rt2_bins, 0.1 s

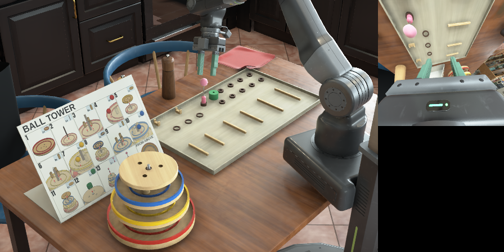R 547 201 183, -39 30 -87, -87 -42 25, 48. Base. Camera -1067 1063 1152, 75 -37 -55, -44 -90 -1

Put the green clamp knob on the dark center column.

0 141 117 126 124 118 139 145 128 128 128
